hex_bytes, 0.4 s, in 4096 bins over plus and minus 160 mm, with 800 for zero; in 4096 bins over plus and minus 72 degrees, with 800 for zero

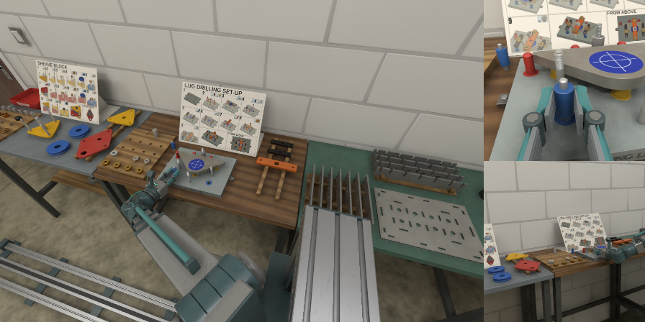R -295 737 648, 40 12 91, 91 0 -40, 19. Base. Camera 786, 0 72 70, 100 0 0

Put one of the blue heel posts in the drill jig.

7D38027FF800800800E6D800800800
